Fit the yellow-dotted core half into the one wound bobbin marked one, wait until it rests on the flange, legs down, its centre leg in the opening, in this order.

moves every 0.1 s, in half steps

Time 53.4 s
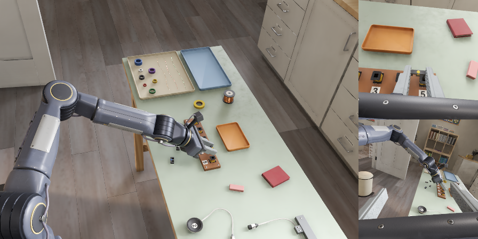C544 R530683332460507591585465540110e505626248 L543734462574563522528500404024e426670444

L466496606
L465498608
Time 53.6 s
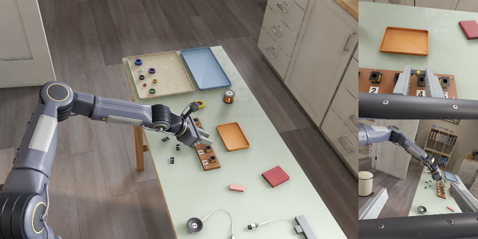C544 R530683332460507591585465540110e505626248 L540733474574563522528500404024e423673445

L466498606e483562507
L468498603e500558504
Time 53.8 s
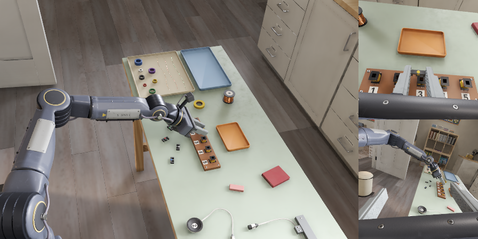C544 R530683332460507591585465540110e505626248 L537734485575563522528500404024e421680446

L473500595e509550501
L475504579
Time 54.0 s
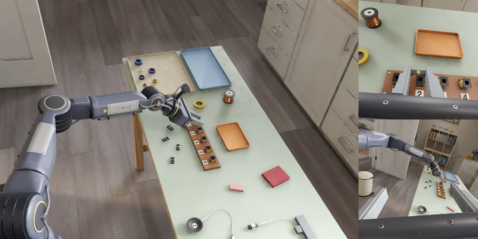C544 R530683332460507591585465540110e504626248 L534734496575563522528500404024e421686446

L483512550
L489520526
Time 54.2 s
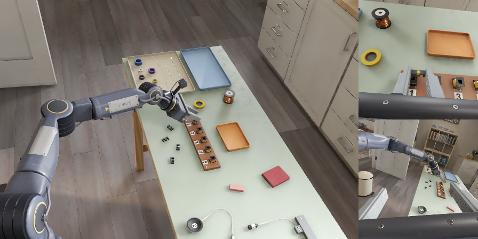C544 R530683332460507591585465540110e504626248 L532735502575563522528500404024e423690446

L496520506
L498512501
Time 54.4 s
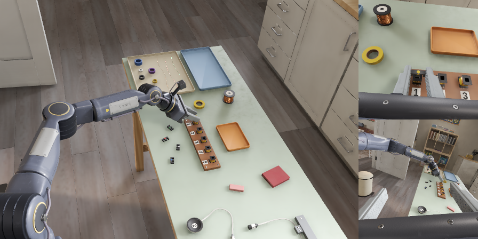C544 R530683332460507591585465540110e504626248 L531737503575563522528500404024e423692446

L499502498
hold
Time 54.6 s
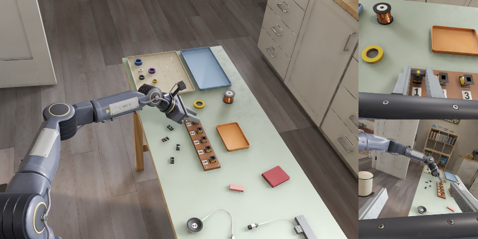C544 R530683332460507591585465540110e504626248 L531738503575563522528500404024e423692446

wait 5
L499496498
hold
hold
hold
L499500498
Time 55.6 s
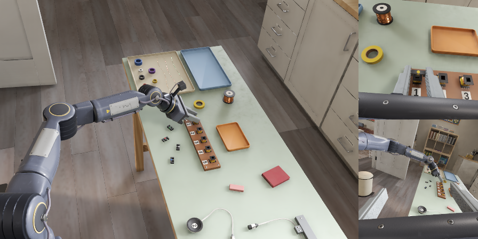C544 R530683332460507591585465540110e504626248 L532738503575563522528500404024e423692446

L499502498
L499504498
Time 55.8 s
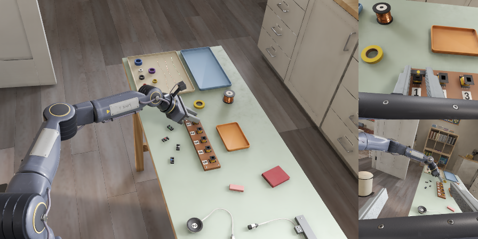C544 R530683332460507591585465540110e504626248 L532739503575563522528500404024e423692446

L499504496
hold
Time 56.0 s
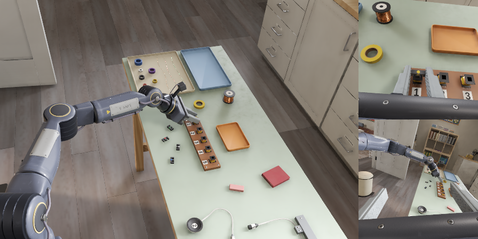C544 R530683332460507591585465540110e504626248 L532739503575563522528500404024e423693446

L499502498
L499506498
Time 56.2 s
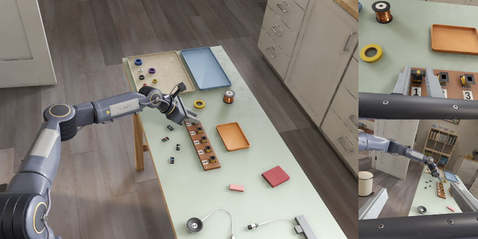C544 R530683332460507591585465540110e504626248 L532740503575563522528500404024e423693446

L499508498
L499508496
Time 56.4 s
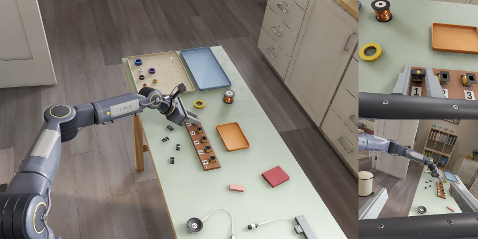C544 R530683332460507591585465540110e504626248 L532741503575563522528500404024e424694446

L499506498
hold
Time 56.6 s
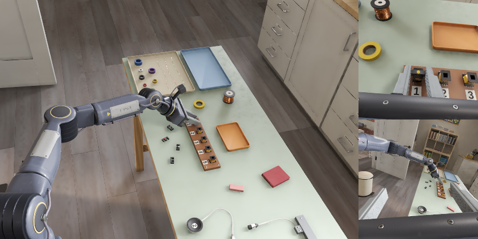C544 R530683332460507591585465540110e504626248 L532742503575563522528500404024e424695445

hold
L499498496500500500516
hold
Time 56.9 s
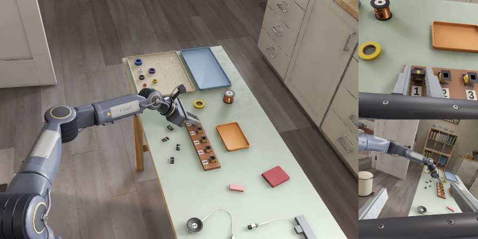C544 R530683332460507591585465540110e504626248 L532742503575563522528500404024e424695445

hold
hold
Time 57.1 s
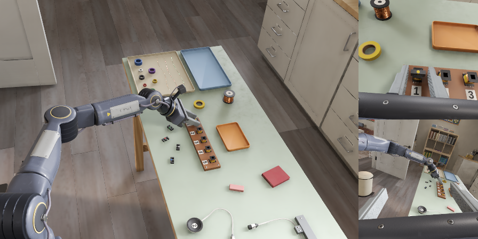C544 R530683332460507591585465540110e504626248 L532742503575563522528500404040e424695445

hold
hold
L497494499
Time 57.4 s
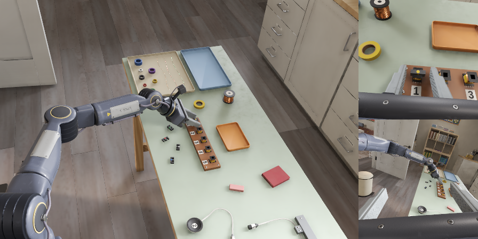C544 R530683332460507591585465540110e504626248 L532742503575563522528500404040e424695445

L490482495
L477466492
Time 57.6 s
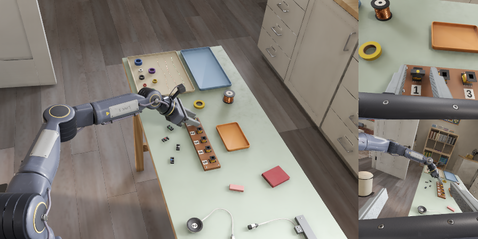C544 R530683332460507591585465540110e504626248 L530740502575563522528500404040e423694446

L466450490
L458438486
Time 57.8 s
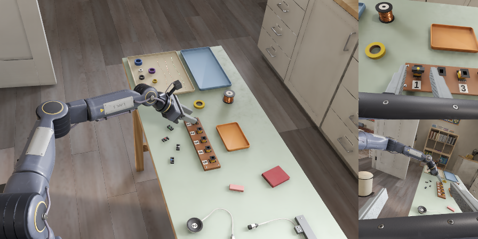C544 R530683332460507591585465540110e504626248 L527735501575563522528500404040e418691446

L451430485e448446499
L448428484
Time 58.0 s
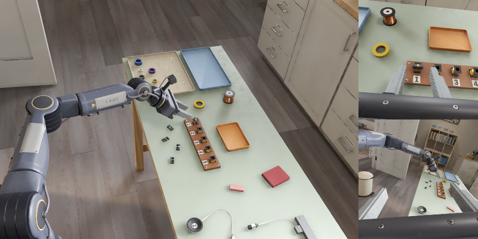C544 R530683332460507591585465540110e504626248 L523730500575563522528500404040e413685446

L456436485
L466454485
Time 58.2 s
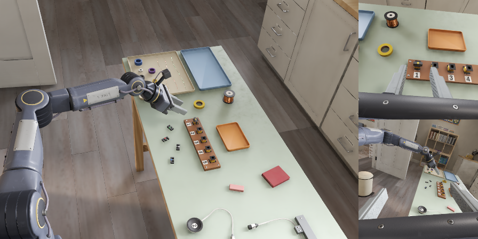C544 R530683332460507591585465540110e505625248 L517722499575563522528500404040e407680445

L484474491
L492490497
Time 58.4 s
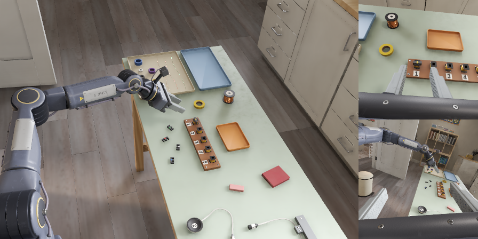C544 R530683332460507591585465540110e505625248 L516720498575563522528500404040e405678445

hold
hold
